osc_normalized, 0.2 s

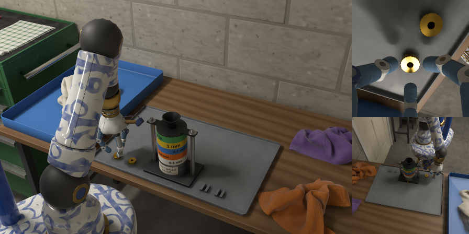R 329 270 43, 0 -1 -100, -95 -32 0, 35, tips 0 -26 146, 23 13 147, -22 13 147. Base. Camera -129 -690 912, 49 65 -58, 79 -61 -3

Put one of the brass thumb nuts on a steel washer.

[-0.003, 0.001, -0.014, 0.000, 0.000, 0.000, 0.50, 0.000, 0.000, 0.000, 0.000, 0.000, 0.000, 0.000, 0.000, 0.000, 0.000, 0.000, 0.000]
